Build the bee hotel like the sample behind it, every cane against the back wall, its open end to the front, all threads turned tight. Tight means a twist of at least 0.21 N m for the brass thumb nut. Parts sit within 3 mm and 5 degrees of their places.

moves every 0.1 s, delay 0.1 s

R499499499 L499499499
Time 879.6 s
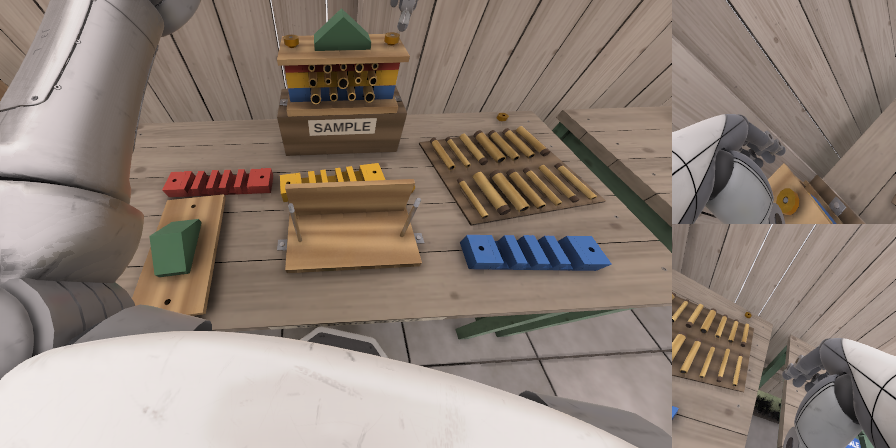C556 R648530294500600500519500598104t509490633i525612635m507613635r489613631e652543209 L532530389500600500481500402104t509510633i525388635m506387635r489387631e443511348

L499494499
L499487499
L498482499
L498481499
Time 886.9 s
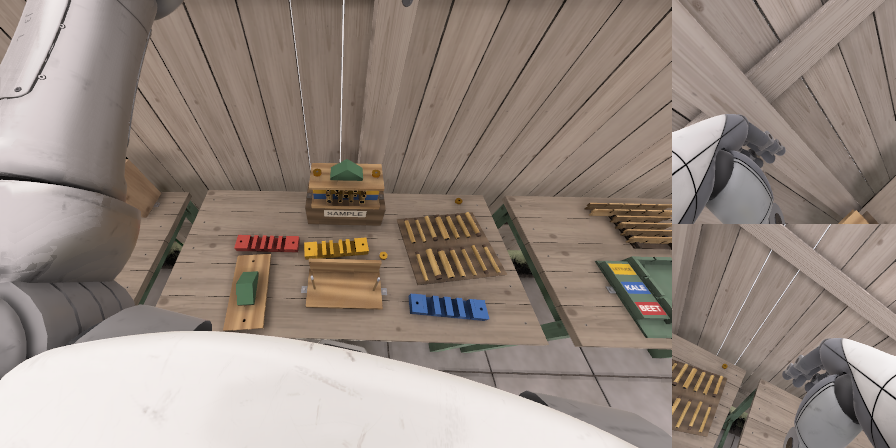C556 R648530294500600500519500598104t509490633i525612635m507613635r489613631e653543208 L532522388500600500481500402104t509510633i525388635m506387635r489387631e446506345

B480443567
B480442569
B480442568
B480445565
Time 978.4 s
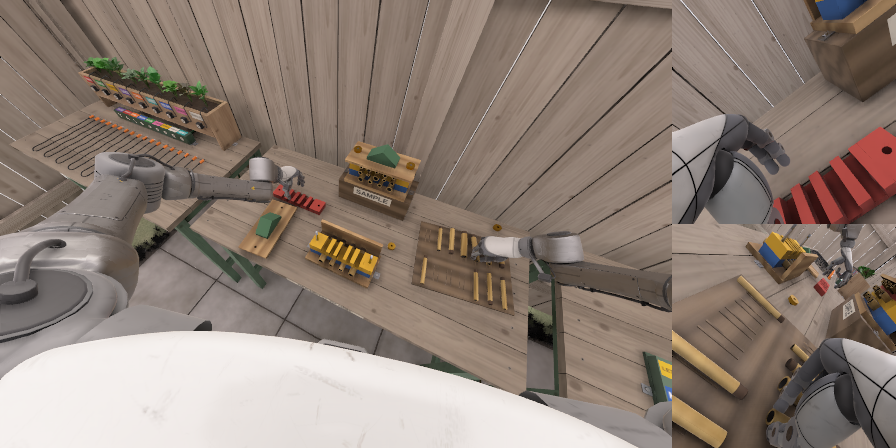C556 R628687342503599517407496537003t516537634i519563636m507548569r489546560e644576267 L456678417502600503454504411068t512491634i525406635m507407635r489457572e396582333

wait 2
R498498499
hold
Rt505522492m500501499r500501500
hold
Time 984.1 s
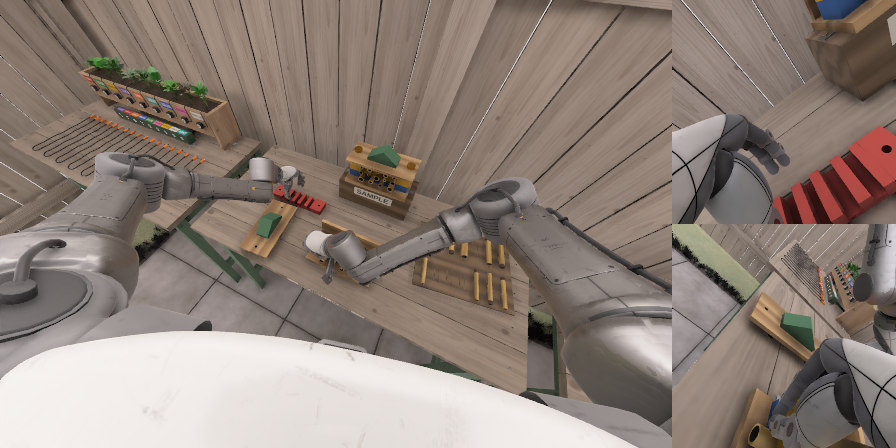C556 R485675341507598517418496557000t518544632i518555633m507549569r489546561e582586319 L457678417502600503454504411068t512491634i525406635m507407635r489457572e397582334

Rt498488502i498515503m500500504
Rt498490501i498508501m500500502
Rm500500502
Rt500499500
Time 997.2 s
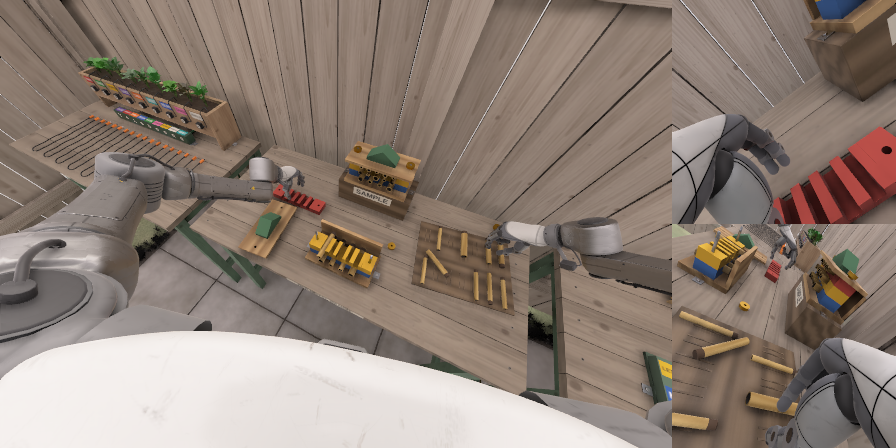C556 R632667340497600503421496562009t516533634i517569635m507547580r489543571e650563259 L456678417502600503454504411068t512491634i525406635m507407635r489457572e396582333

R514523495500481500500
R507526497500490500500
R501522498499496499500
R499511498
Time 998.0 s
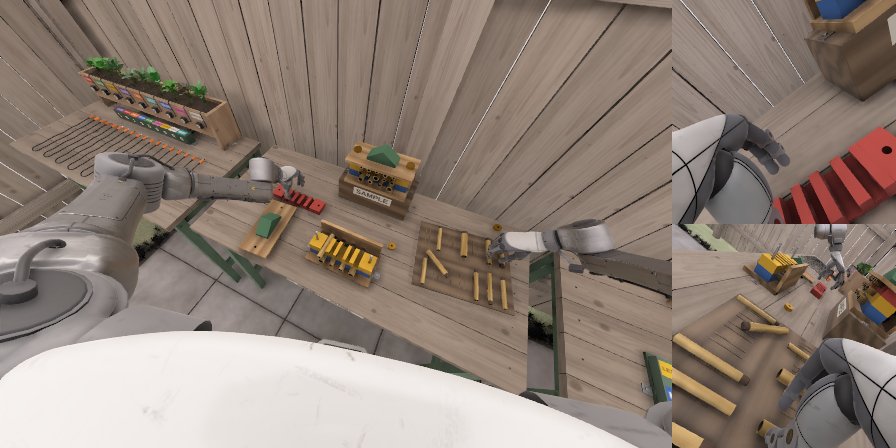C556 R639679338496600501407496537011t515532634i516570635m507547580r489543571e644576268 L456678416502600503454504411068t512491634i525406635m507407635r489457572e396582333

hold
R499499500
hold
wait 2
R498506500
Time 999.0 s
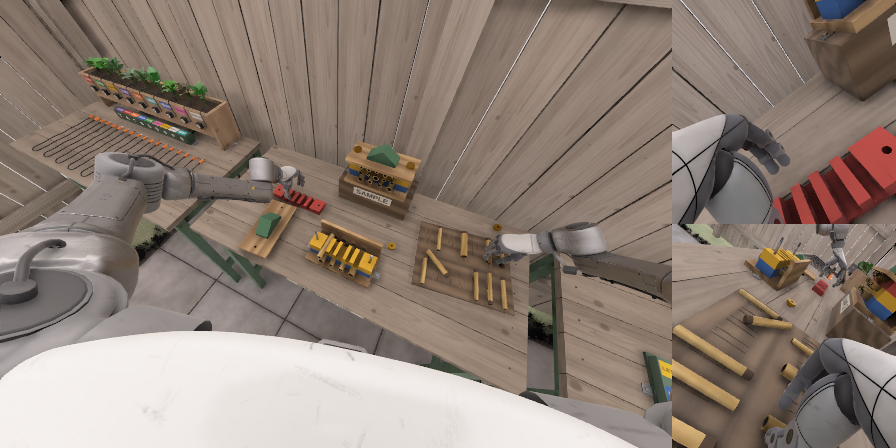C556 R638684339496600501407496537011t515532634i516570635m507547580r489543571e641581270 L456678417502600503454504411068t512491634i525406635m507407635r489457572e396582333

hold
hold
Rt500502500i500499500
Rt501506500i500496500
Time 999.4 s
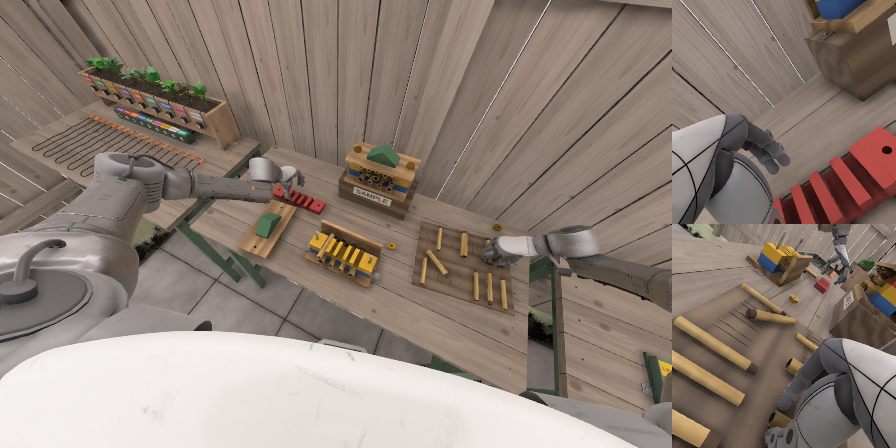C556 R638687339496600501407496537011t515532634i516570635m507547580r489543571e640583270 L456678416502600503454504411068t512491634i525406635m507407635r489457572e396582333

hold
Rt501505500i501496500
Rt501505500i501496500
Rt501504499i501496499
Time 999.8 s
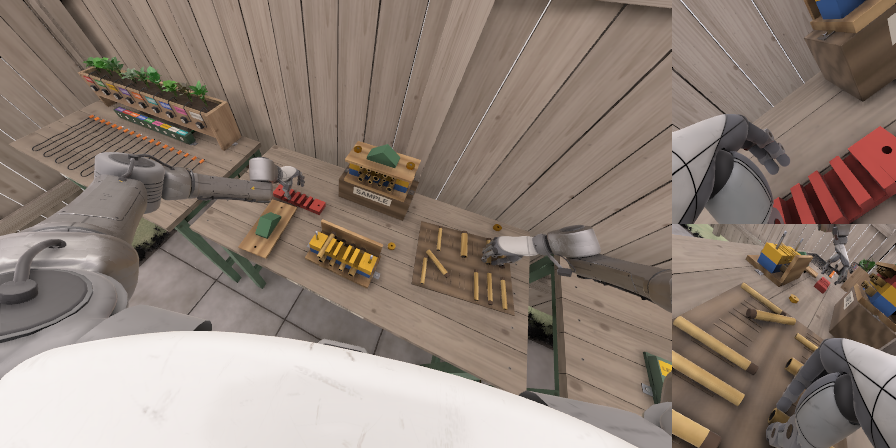C556 R638687339496600501407496537004t516537635i516567636m507547580r489543571e640583270 L456678416502600503454504411068t512491634i525406635m507407635r489457572e396582333

Rt502511496i501488496m500500497r500500498
Rt502519492i503481492r500500497
Rt502521492i503480492m500500496r500500497
Rt502521492i504480492m500500497r500500497
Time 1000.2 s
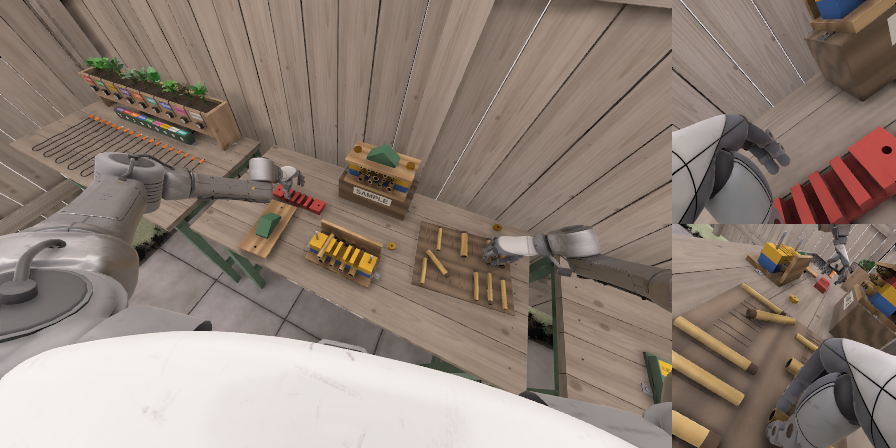C556 R638686339496600501407496537002t517538634i517565635m507547578r489543569e640583270 L456678417502600503454504411068t512491634i525406635m507407635r489457572e396582333

Rt502520493m500500497r500500497
Rt502520493m500500497r500500497
Rt502520493m500500497r500501497
R499497499t502520492m500500497r500501497
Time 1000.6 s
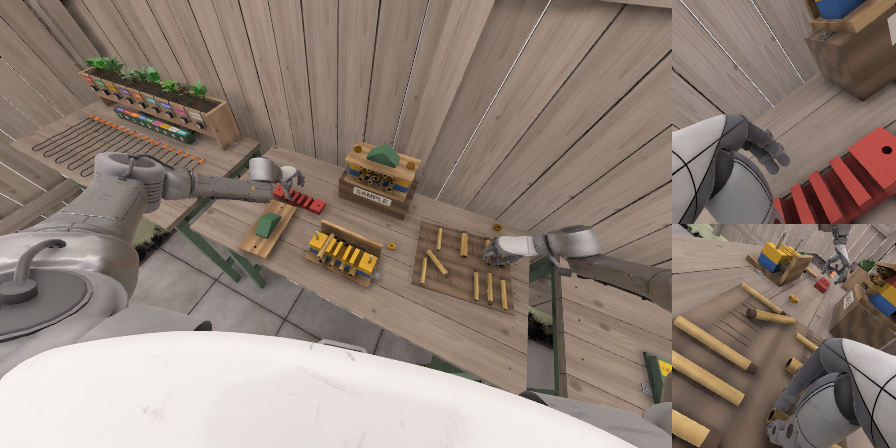C556 R638686339496600501407496537001t517539634i519565635m507547575r489543566e640583270 L456678416502600503454504411068t512491634i525406635m507407635r489457572e396582333

R499488499t502520492m500500497r500501497
R498478499t502520492m500500497r500501497
R489465498t502520493m500500497
R477460495500501500500t503520493m500501497r500501498
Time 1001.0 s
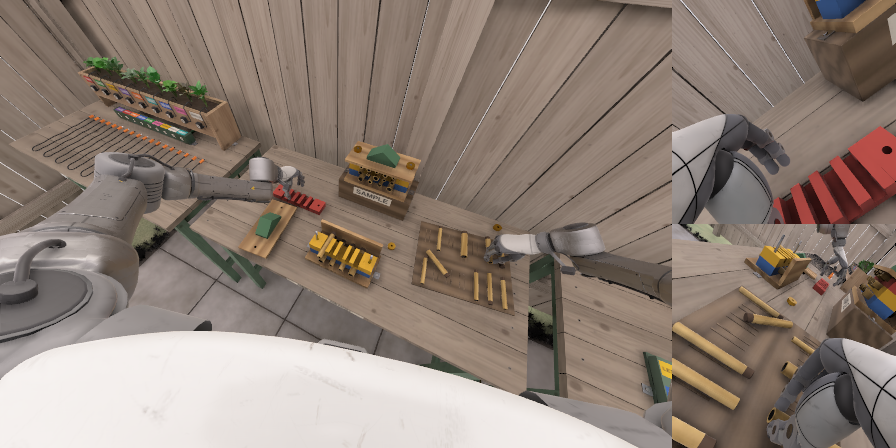C556 R638682339497600502407496537001t517539634i519565635m507547571r489545562e642579269 L456678416502600503454504411068t512491634i525406635m507407635r489457572e396582333

R460464493500502500500
R446475491500502501500
R438482491500502501500
R438484492500502501500
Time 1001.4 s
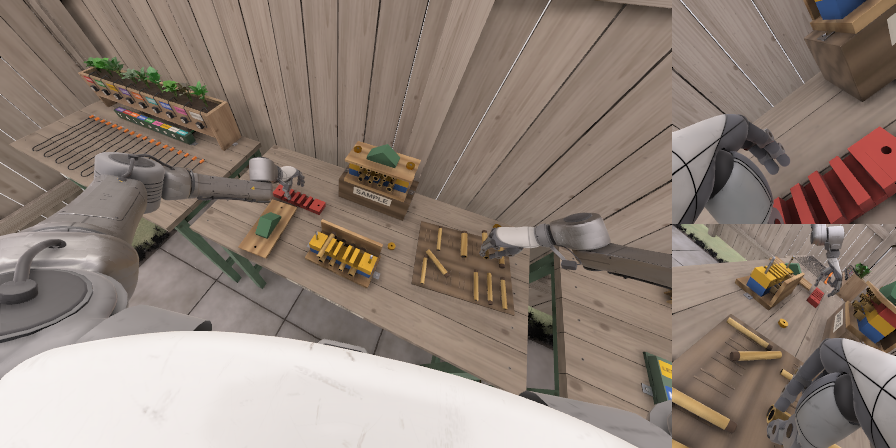C556 R623669337497600502408497539002t517539634i519565635m507548568r489546560e648565263 L456677417502600503454504411068t512491634i525406635m507407635r489457572e396582333

R437484492500502501500
R437484492500502501500
R438485491500502501500
R438484491500502501500
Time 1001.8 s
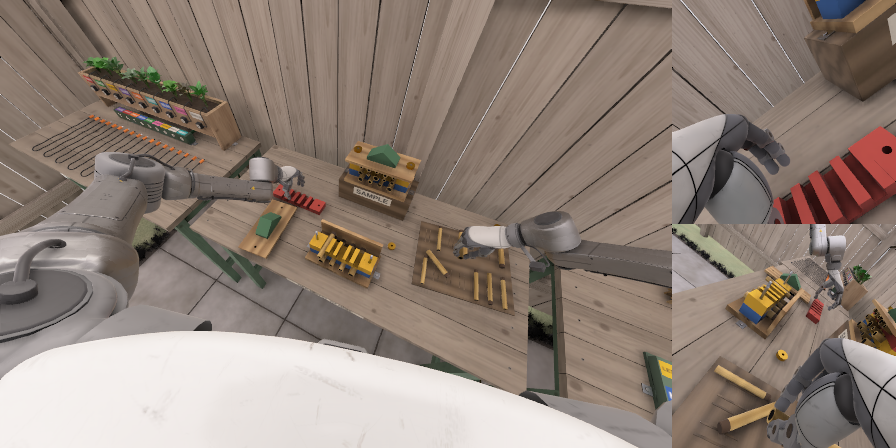C556 R598663334497600502409497542002t517539634i519565635m507548568r489546560e649559264 L456678417502600503454504411068t512491634i525406635m507407635r489457572e396582333

R438484491500502501500
R438484491500502501500
R438485491500502501500
R438487491500502500500
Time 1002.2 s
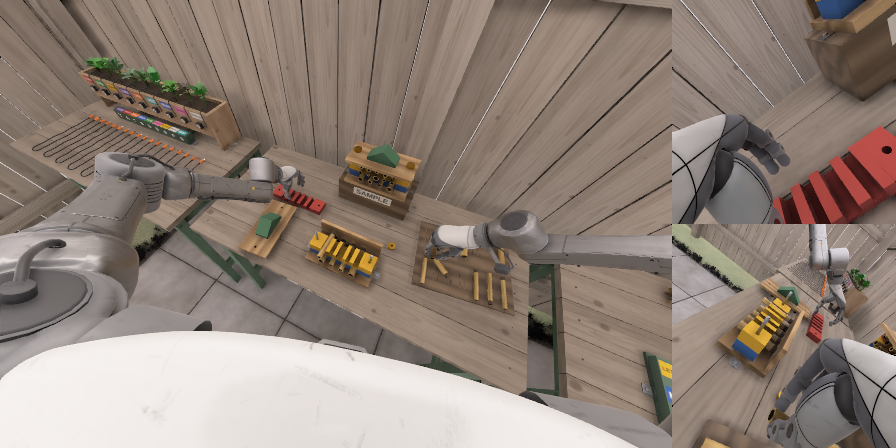C556 R572657331497600502411496545002t517539634i519565635m507548568r489546560e645552275 L456678417502600503454504411068t512491634i525406635m507407635r489457572e396582333

R437489492500502500500
R437491493
R437494493500501500500
R437496493500501500500
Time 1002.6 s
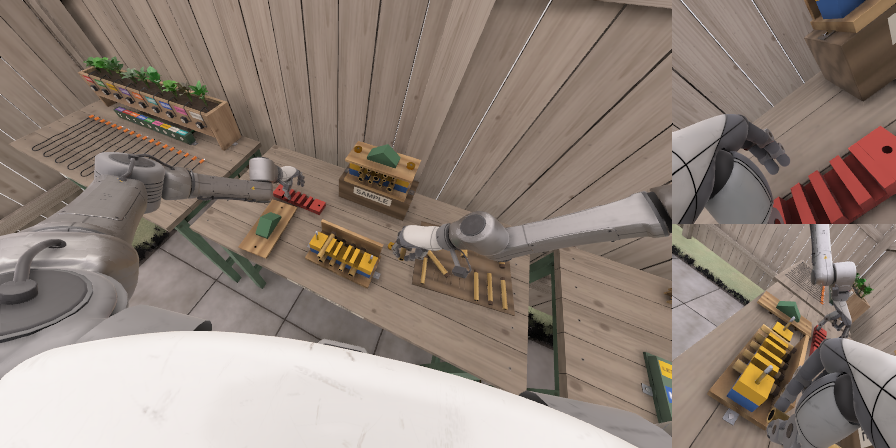C556 R546652328497600502412496547002t517539634i519565635m507548568r489546560e631544297 L456678416502600503454504411068t512491634i525406635m507407635r489457572e397582333

R437499493500502500500
R441504494t505520492r500501500
R454519495
R470534496t505520492e471539514
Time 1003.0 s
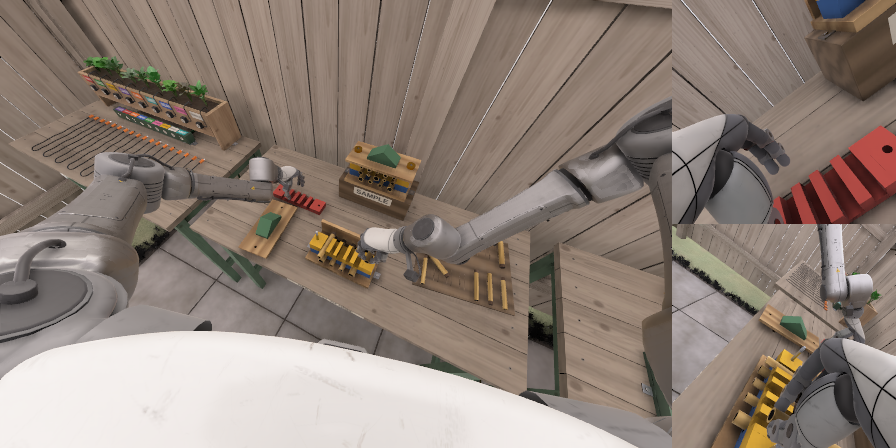C556 R521653325497600501413497550002t517539634i519565635m507548568r489546560e609545316 L456678416502600503454504411068t512491634i525406635m507407635r489457572e397582333

R486536497t505520492e486539504
R497528498t505520493e497530498
R502515499501501501500t506520493e503518496
Rt506520493
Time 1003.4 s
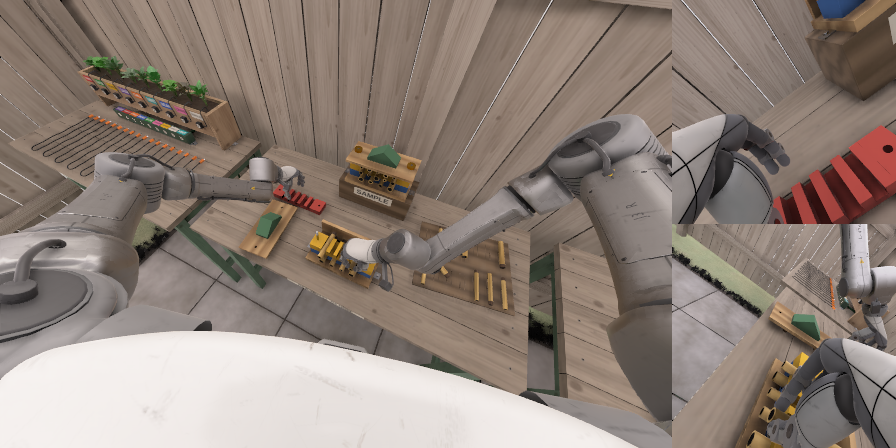C556 R513666325497600502413497549001t517539634i519565635m507548568r489547560e601558320 L457678416502600503454504411068t512491634i525406635m507407635r489457572e397582333

Rt506520492
Rt506520492
Rt506520492
Rt506520492
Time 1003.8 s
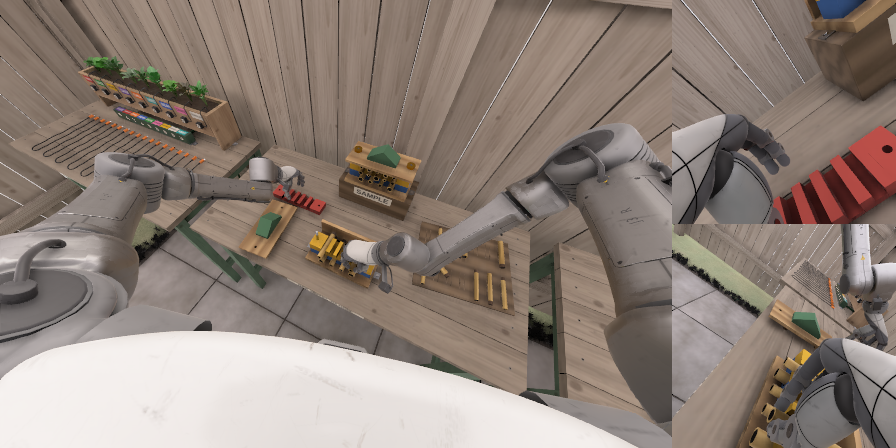C556 R513667325496600502413496550001t517539634i519565635m507548568r489547560e602560319 L456678416502600503454504411068t512491634i525406635m507407635r489457572e397582333

R502500498t506520492
Rt507520492
Rt507520492
R501499499t507520492
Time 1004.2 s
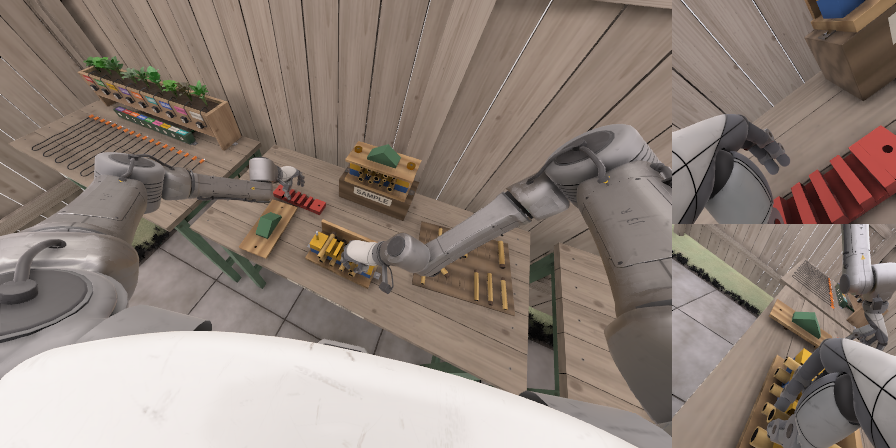C556 R513667325496600502414496550001t517539634i519565635m507548568r489547560e602560319 L456678416502600503454504411068t512491634i525406635m507407635r489457572e397582333

Rt507520493i501480493
Rt507520493
R501501499501501500500t507520493
R502504498503502499500t507520492i503480492
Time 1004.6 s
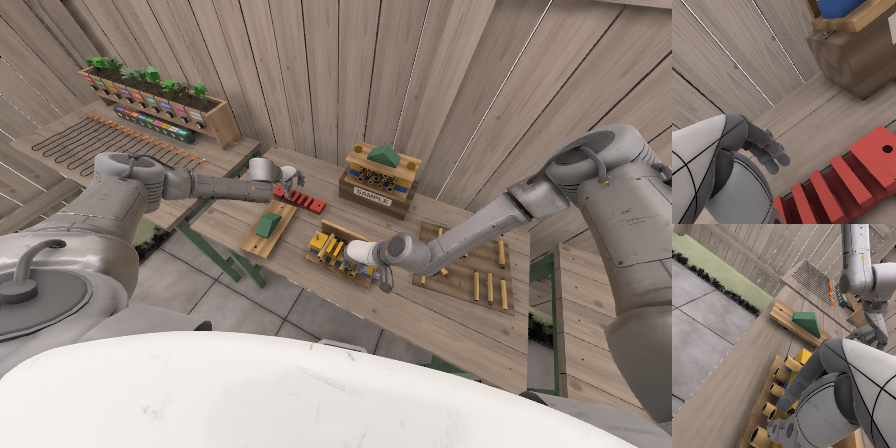C556 R513667325496600502414496550001t517540634i517566636m507548568r489547560e602560319 L456678416502600503454504411068t512491634i525406635m507407635r489457572e397582333

R502507497504502498500t507519492
R502511498t507519492
R502511501501501499500t507519492
R503507504t507520493
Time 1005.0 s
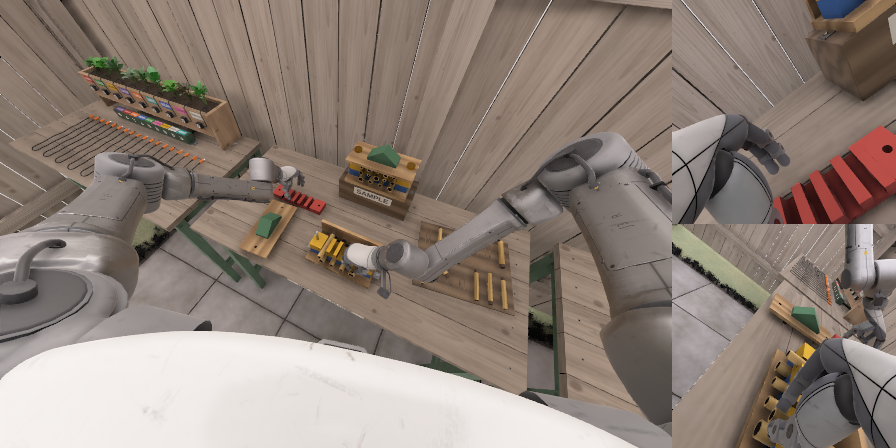C556 R514671325498600506415496552001t517539634i517565635m507548568r489547560e601563319 L456678416502600503454504411068t512491634i525406635m507407635r489457572e397582333

R504503504t504510497i502490497
R503501502t500500501i500499500
Rt500499500i500501500
hold
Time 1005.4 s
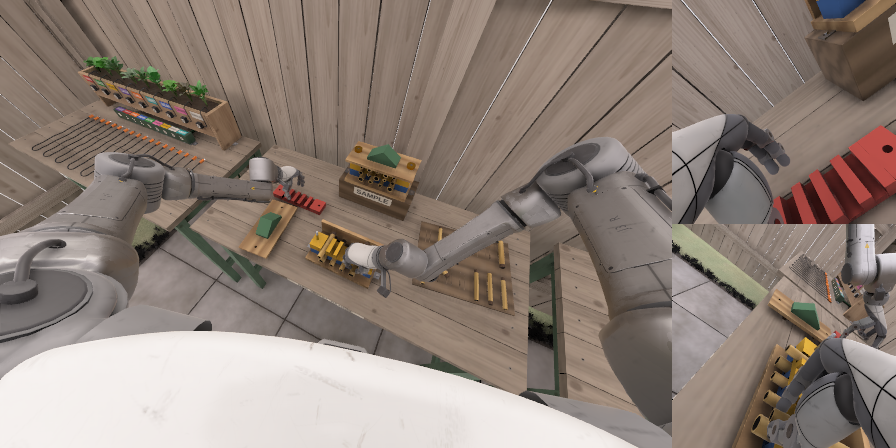C556 R515673326499600506415496552003t516538634i517566636m507548568r489547560e602565318 L456678416502600503454504411068t512491634i525406635m507407635r489457572e397582333

Rt500500499i500501499
Rt500499500i500501500
Rt499497500i499503500
hold
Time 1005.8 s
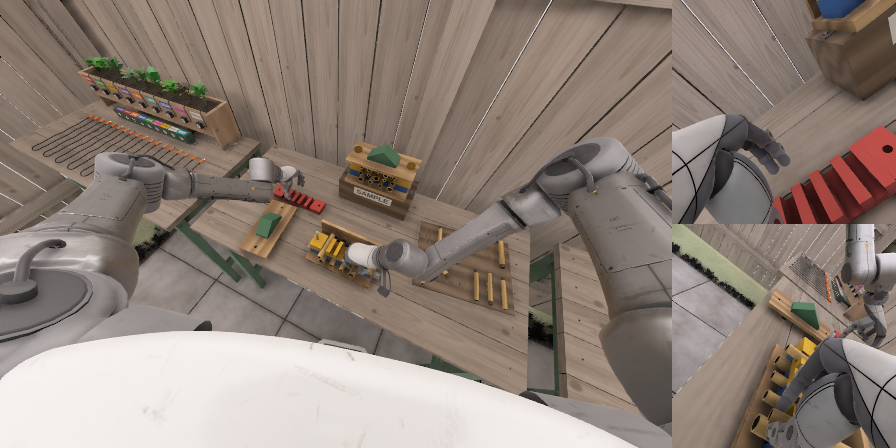C556 R515673326499600506415496552005t516537634i517568635m507548568r489547560e602565318 L456678416502600503454504411068t512491634i525406635m507407635r489457572e397582333

Rt500496500i500501500m500500502r500499503
Rm500500505r500498506
Rm500499505r500497507
Rt500499500m500499508r500498507
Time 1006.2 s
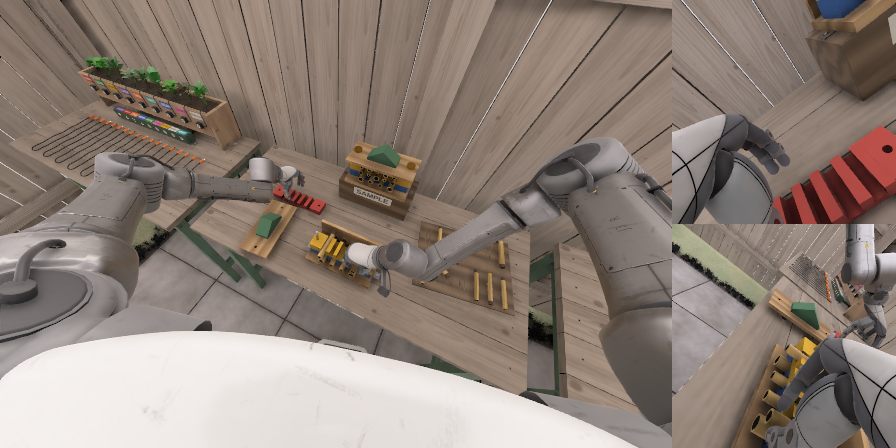C556 R515673326499600506415496552010t516533634i517570636m507548571r489545564e602565318 L456678416502600503454504411068t512491634i525406635m507407635r489457572e397582333

Rt500499500r500499505
Rm500501504r500500504
Rm500500502
R500494499m500500502
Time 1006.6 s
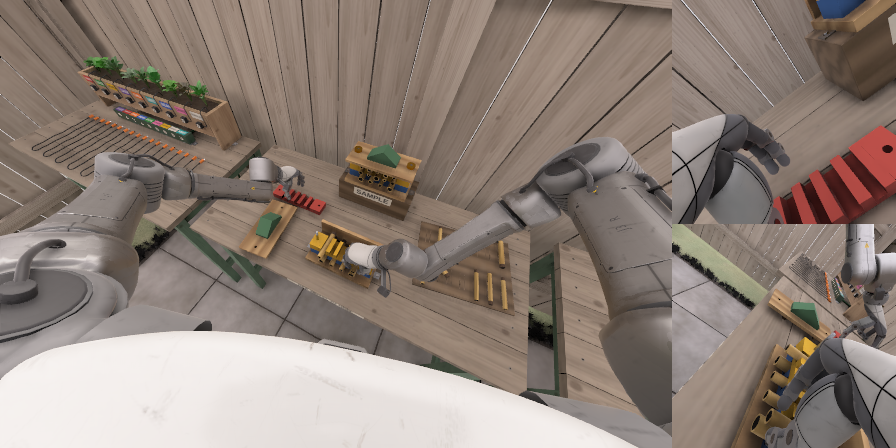C556 R515673326499600506415496552010t516532634i517570635m507547577r489543571e602565318 L456678416502600503454504411068t512491634i525406635m507407635r489457572e397582333

R500483498e500485503
R502469497m499500502e503471504
R505456494e506458503
R519458497500499500500t500499500i500501500e520457494
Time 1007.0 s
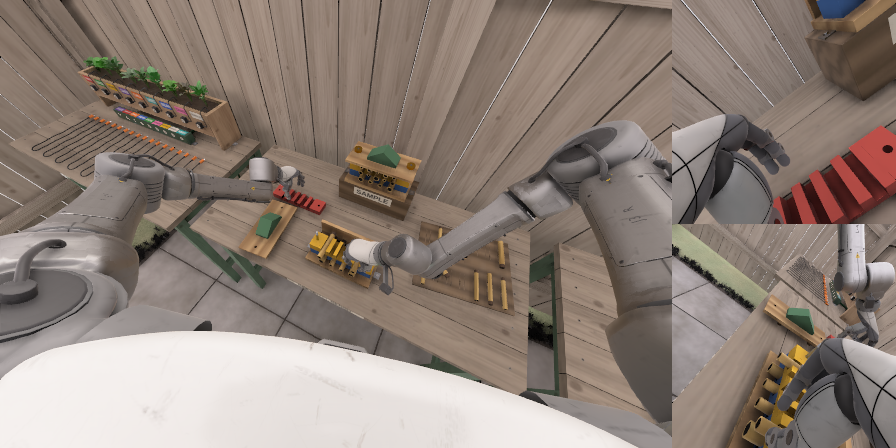C556 R515664326499600506415496552010t516532634i517570635m507547579r489544571e602559319 L456678416502600503454504411068t512491634i525406635m507407635r489457572e397582333

R541472506499498501500e539469479
R559487513499498501500t500498500
R567495516499498500500
R567500516499498500500t500498500i500501500
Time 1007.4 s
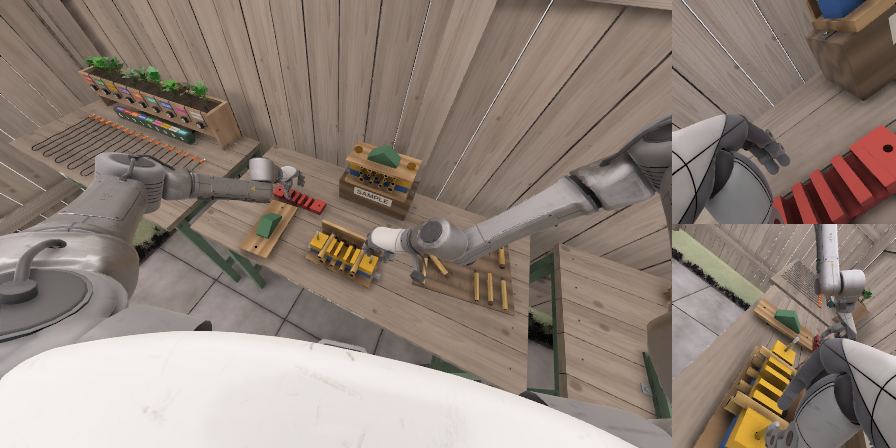C556 R533654329498600506414495551012t515531634i517571636m506547580r489544571e616546312 L457678416502600503454504411068t512491634i525406635m507407635r489457572e397582333

R565503516499497500500
R565505514499497500500i499501500
R566507513499497500500
R565510512499497500500
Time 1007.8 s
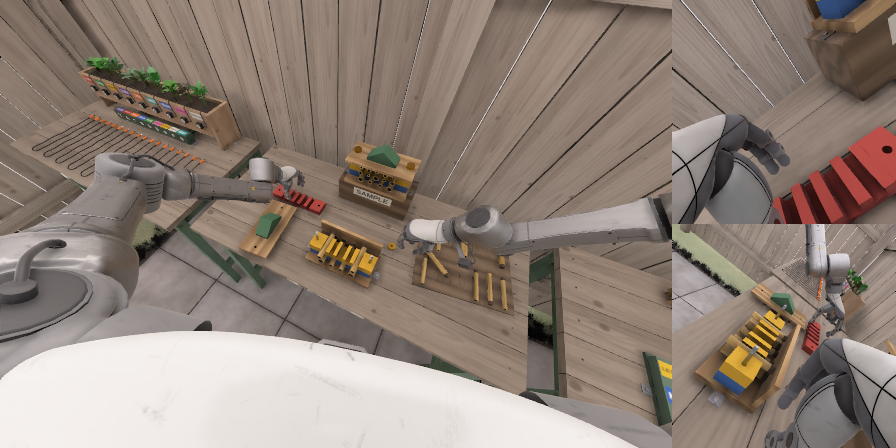C556 R559655336498600504412496547014t515529634i517571635m506547580r489544571e636548291 L456678416502600503454504411068t512491634i525406635m507407635r489457572e397582333

R565512511500497500500
R564513510500497500500
R563514509499497500500
R563514510499497500500
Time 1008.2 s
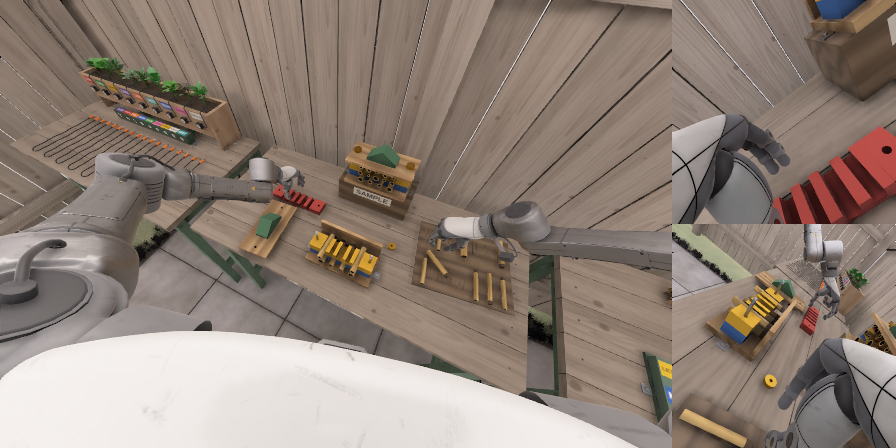C556 R586660341497600503410496543014t515529634i516571635m506547580r489544571e645557274 L456678417502600503454504411068t512491634i525406635m507407635r489457572e396582333

R562514510499497500500
R558518509499497500500
R549527508
R534532505500499499500
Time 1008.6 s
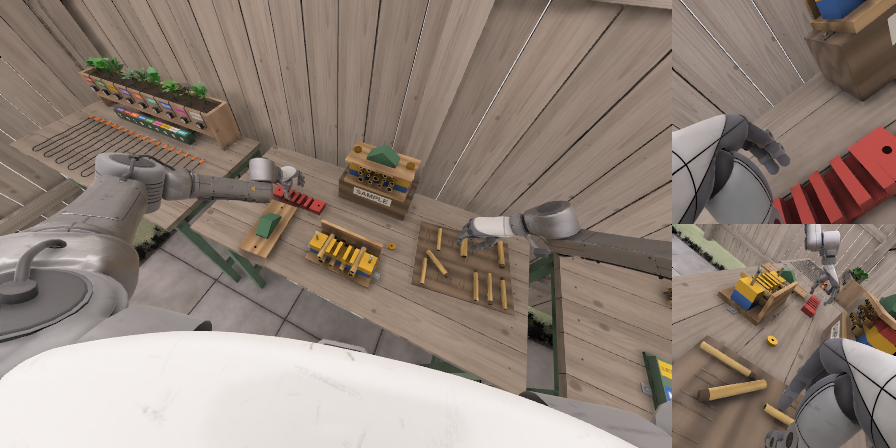C556 R612668345496600502408495539014t515529634i516571635m506547580r489544571e646565269 L456678417502600503454504411068t512491634i525406635m507407635r489457572e396582333

R515531502500499499500
R502521500
R498509499
R498501499
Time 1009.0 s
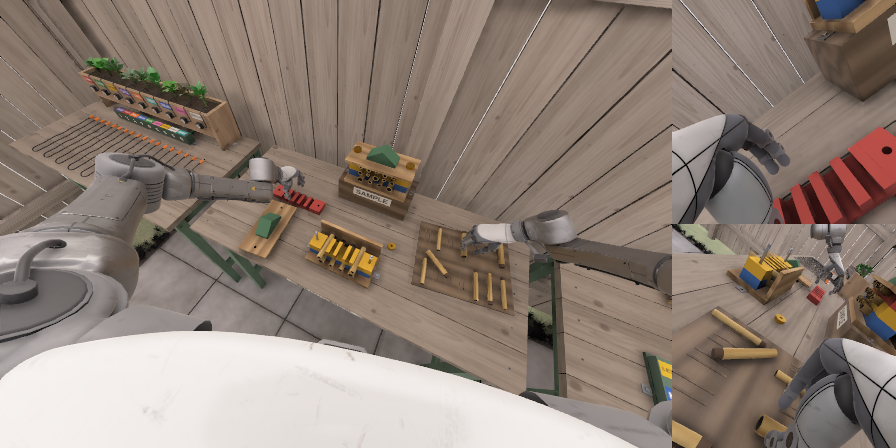C556 R618679346496600501407495538014t515529634i516571635m506547580r489544571e642575272 L456678416502600503454504411068t512491634i525406635m507407635r489457572e396582333

hold
hold
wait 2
R497499499
hold
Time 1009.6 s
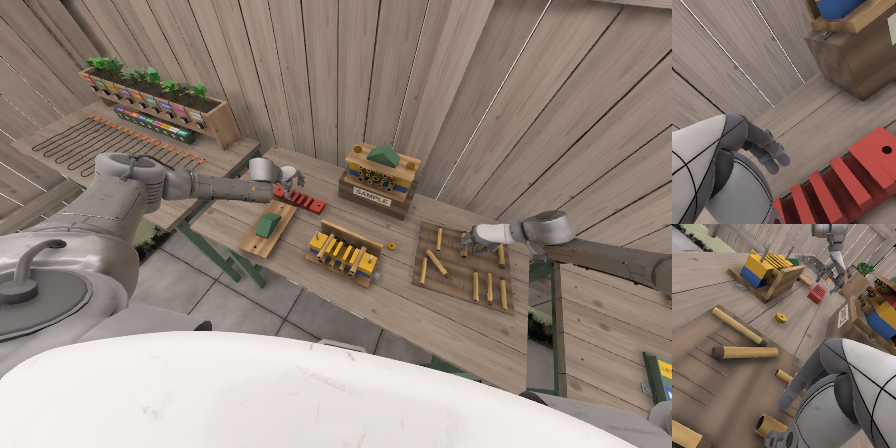C556 R618679346496600501407496538014t515529634i516571635m506547580r489544571e642576272 L456678416502600503454504411068t512491634i525406635m507407635r489457572e396582333

Ri500501500
hold
hold
R499507500
R498514500
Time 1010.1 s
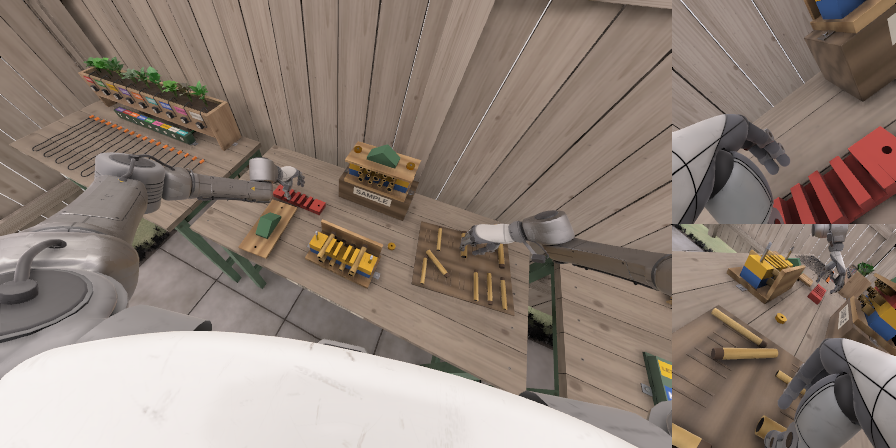C556 R618679346496600501407496538014t515529634i517572635m506547580r489544571e642576272 L456678416502600503454504411068t512491634i525406635m507407635r489457572e396582333

R498518499
R499516500
R499510499
hold
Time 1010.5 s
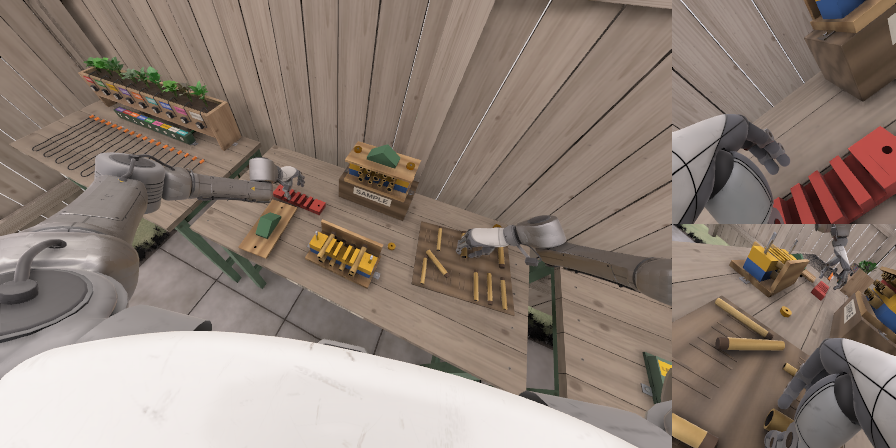C556 R618686346496600501407496538014t515529634i517572635m506547580r489544571e639581274 L456678416502600503454504411068t512491634i525406635m507407635r489457572e396582333

hold
R500498499t500501500i500498500
Rt501504500i500495500
hold
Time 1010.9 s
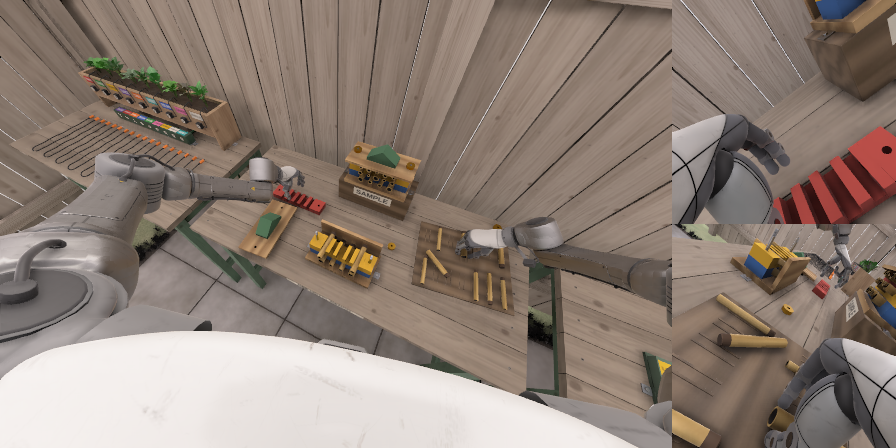C556 R618687346496600501407496538014t515529634i517572635m506547580r489544571e639582274 L456678416502600503454504411068t512491634i525406635m507407635r489457572e396582333

Ri500495500
Rt500500501
Rt500506499i501492498m500500499r500500499
Rt501515496i502485495m500500497r500500497
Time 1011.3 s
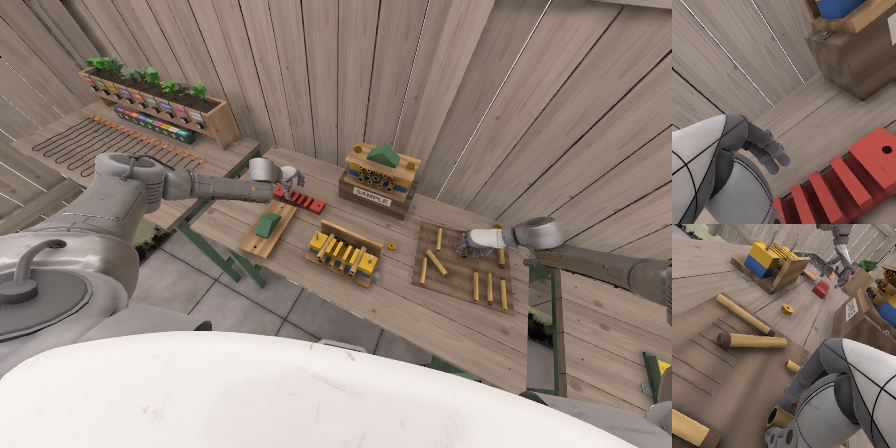C556 R618687346496600501407496538009t515532634i517568636m506547580r489544571e639582274 L456678416502600503454504411068t512491634i525406635m507407635r489457572e396582333

Rt502522492i503480492
Rt502521493m500500497r500500497
Rt502522492i504479492m500500497r500500497
Rt502521493m500500497r500500497
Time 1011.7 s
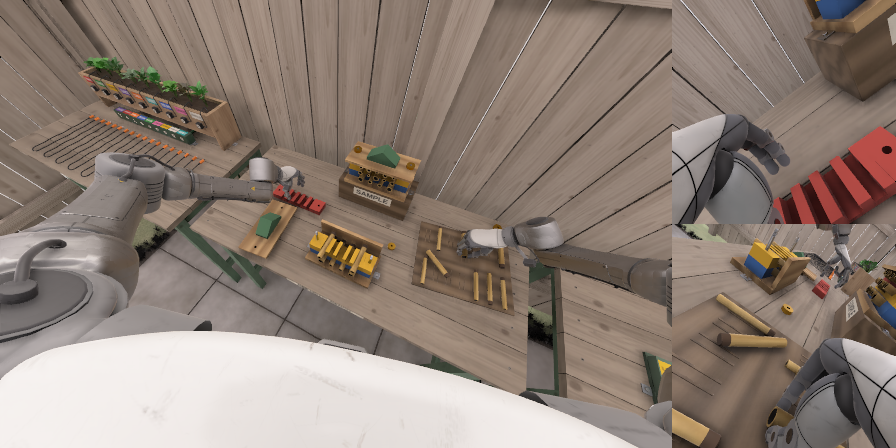C556 R618687346496600501407496538007t516534634i517565635m506547577r489544568e639582274 L456678416502600503454504411068t512491634i525406635m507407635r489457572e396582333

Rt502522493m500500497r500500497
Rt502521493m500500497r500501497
R499497499t502521493m500500497r500501497
R499488499t502521493m500500497r500501497
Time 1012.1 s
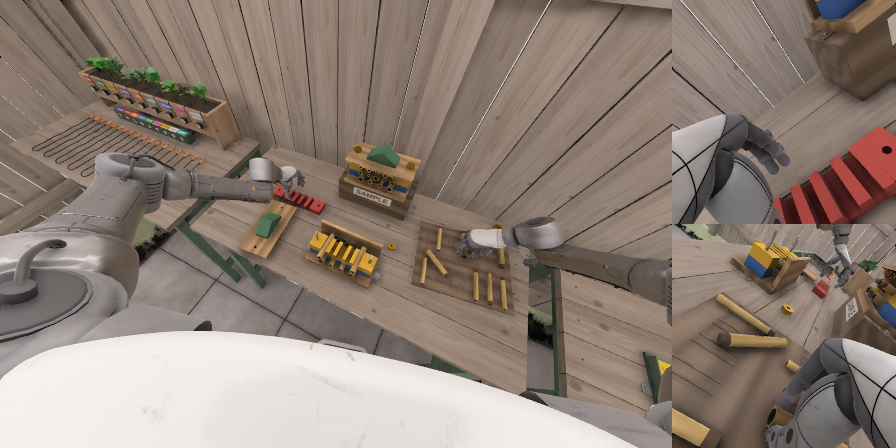C556 R618687346496600501407496538007t516534634i518565635m507547574r489544564e639582274 L456678416502600503454504411068t512491634i525406635m507407635r489457572e396582333

R497476498t502521493m500500497
R488463496t502521493m500500497r500501498
R475457492500501500500t502522493m500501497
R458462487500502500500t502522493r500501499
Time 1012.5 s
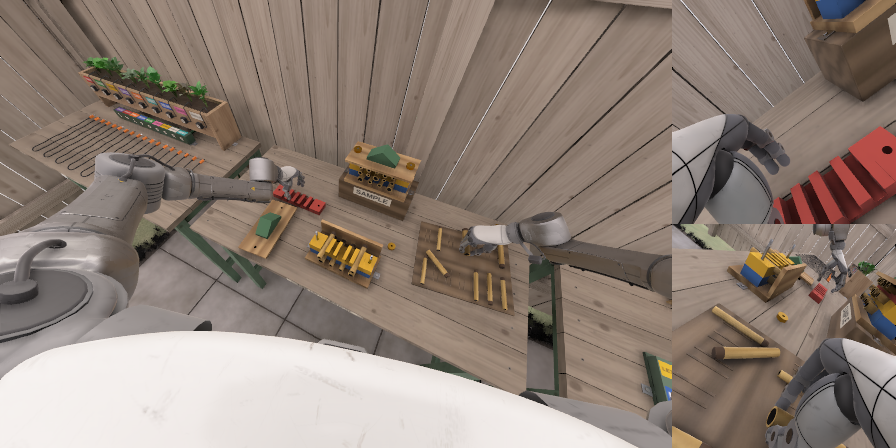C556 R616678345497600502407496538007t516534634i518565635m507548570r489545561e642575272 L456678416502600503454504411068t512491634i525406635m507407635r489457572e396582333

R445473483500502501500t503522493r500501499
R438478482500503501500t503521492
R437479482500503501500t503521492
R438480482500503501500t503521492
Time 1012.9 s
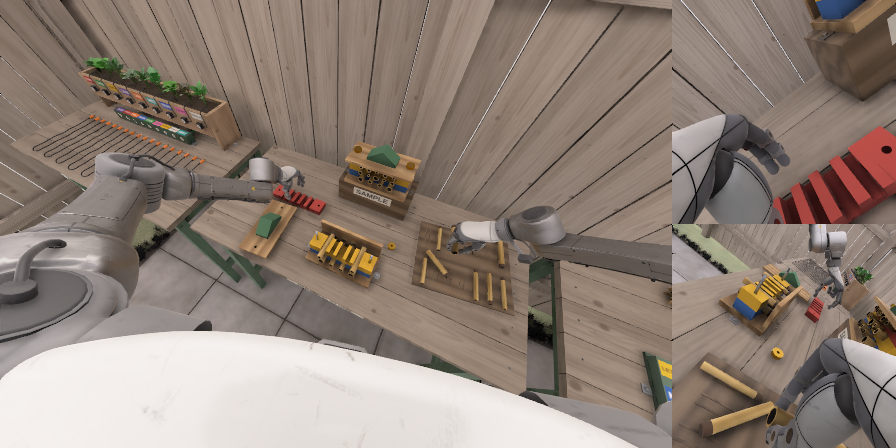C556 R595666340497600502409496541007t516534634i518565635m507549568r489546560e647563269 L456678417502600503454504411068t512491634i525406635m507407635r489457572e396582333

R438480482500503501500t503521493
R437480483500503501500
R436482485499502501500
R435485488499502500500
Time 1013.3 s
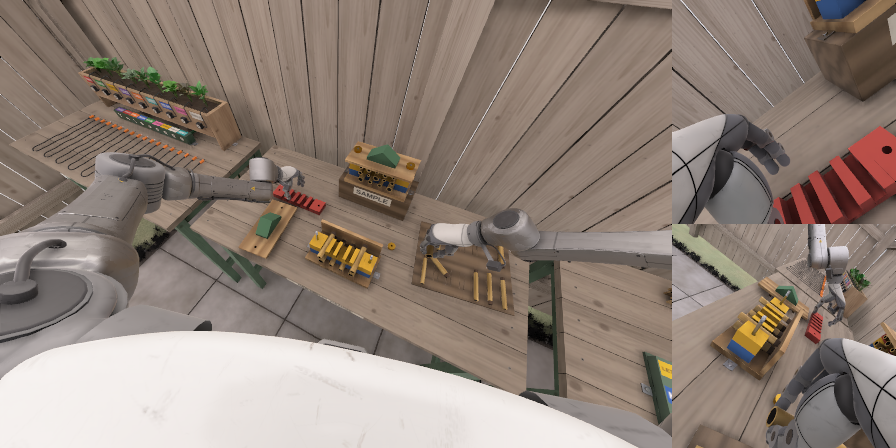C556 R570658333497600503411496545007t516534634i518565635m507549568r489546560e644554278 L456678417502600503454504411068t512491634i525406635m507407635r489457572e396582333

R434487491500502500500
R434490495500502500500
R434493498
R434495501500501500500
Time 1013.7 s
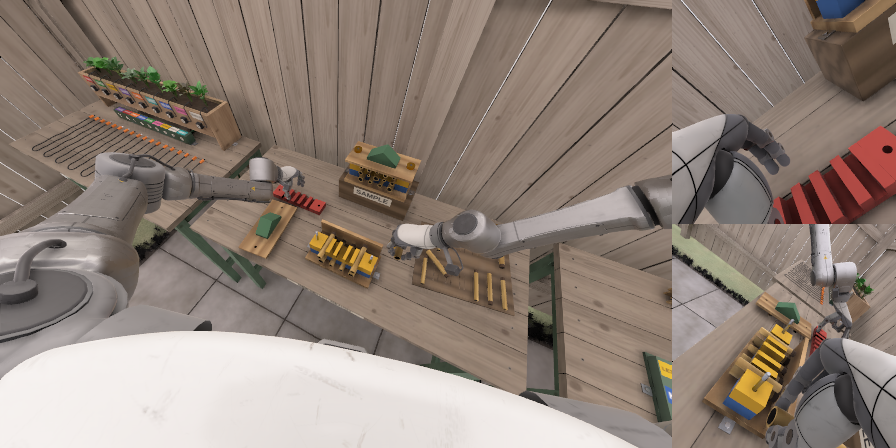C556 R543653329497600502412496548007t516534634i518565635m507549568r489546560e628544301 L456678416502600503454504411068t512491634i525406635m507407635r489457572e397582333

R434497502e437497545
R434499503e435500539
R436503504501501501500e439507531
R449518503
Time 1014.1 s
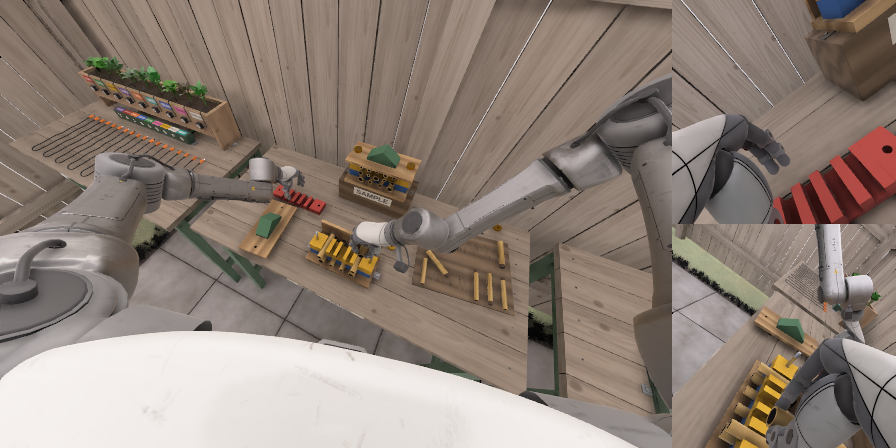C556 R515652331497600501413497549007t516534634i518565635m507549568r489546560e602542320 L456678416502600503454504411068t512491634i525406635m507407635r489457572e397582333

R465533502
R483537500
R496530500
R501517499e500518498
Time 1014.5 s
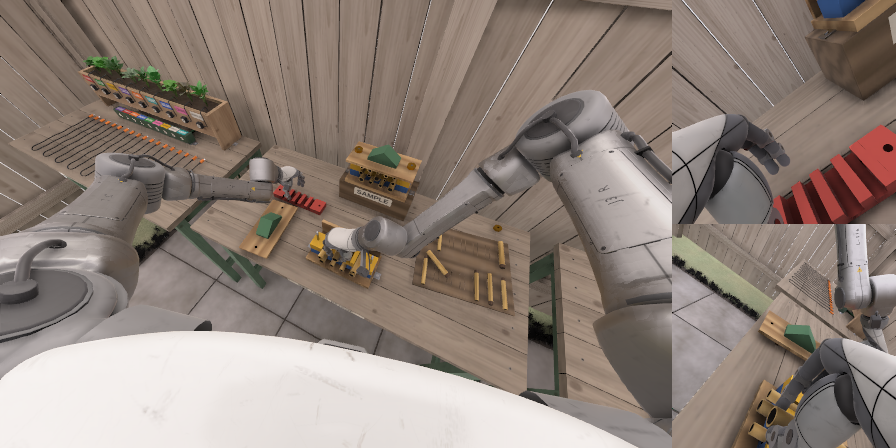C556 R500663332497600502413496550007t516534634i518565635m507549568r489546560e587554326 L457678416502600503454504411068t512491634i525406635m507407635r489457572e397582333

Re498506500
hold
hold
hold
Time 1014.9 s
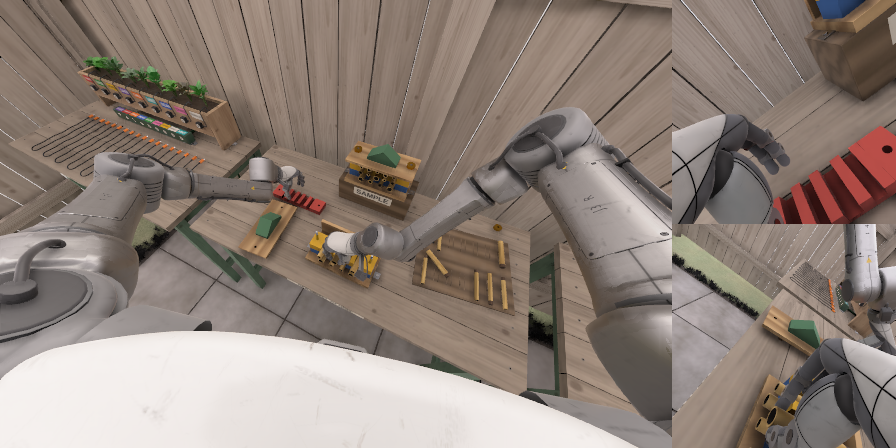C556 R499667332496600502413496550007t516534634i518565635m507549568r489546560e586558326 L456678416502600503454504411068t512491634i525406635m507407635r489457572e397582333

hold
R503500499
R504500499
hold
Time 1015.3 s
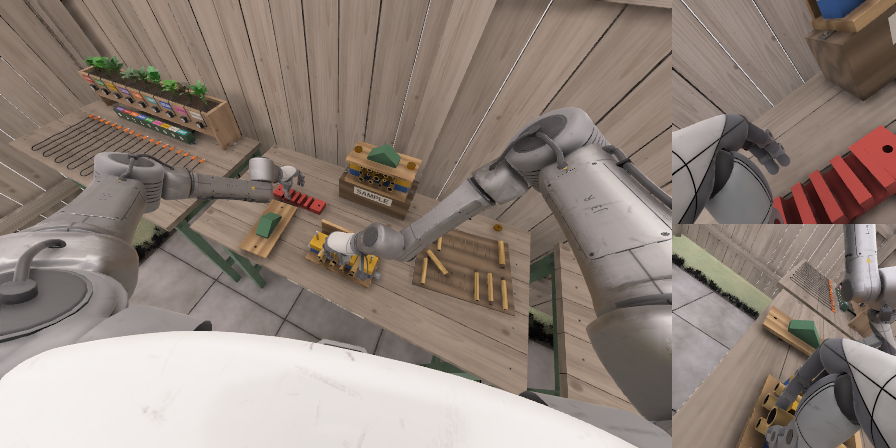C556 R499667332496600502413496550007t516534634i518565635m507549568r489546560e586558326 L456678416502600503454504411068t512491634i525406635m507407635r489457572e397582333

Rt505522493i502480493
hold
hold
R499503499501503499500
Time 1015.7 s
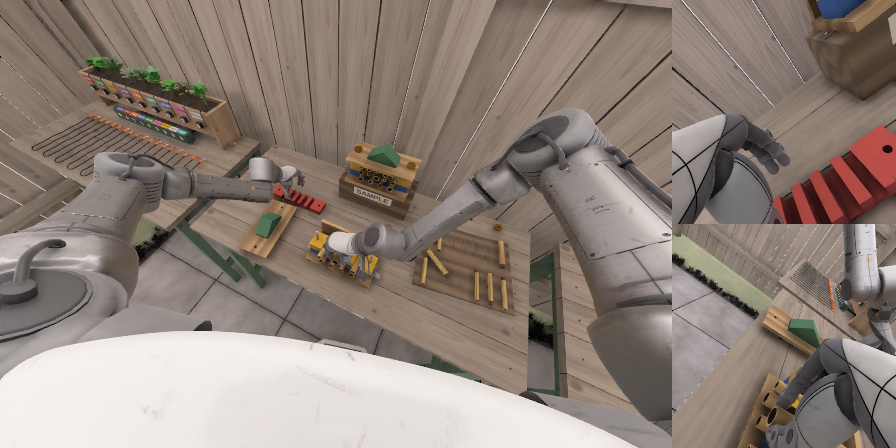C556 R500667332496600502413496550007t516535634i517566636m507549568r489546560e587558325 L456678416502600503454504411068t512491634i525406635m507407635r489457572e397582333

R498509499502505499500t505520493i503478492
R499513499502504499500
R501514500
R503512503
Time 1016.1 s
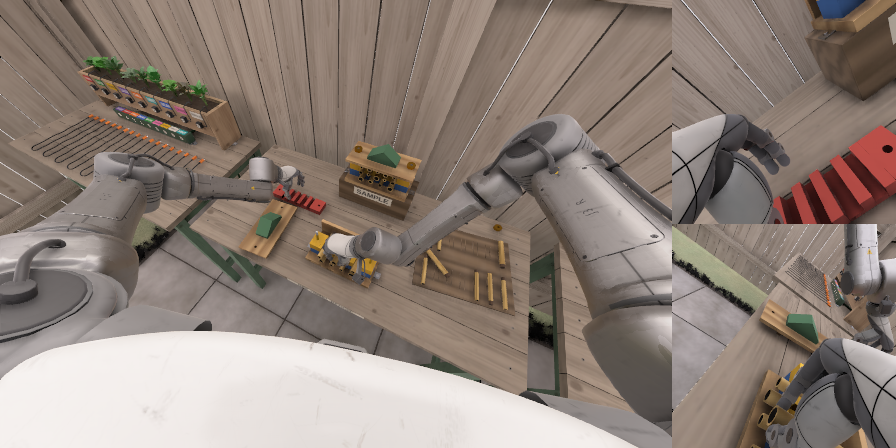C556 R499671332497600504416496554007t516535634i517566636m507548568r489546560e585561326 L456678416502600503454504411068t512491634i525406635m507407635r489457572e397582333

R503509505t504516495i503484494
R502504504t502506499i501495499
Rt500501500i500501500
Rt500501500i499502500
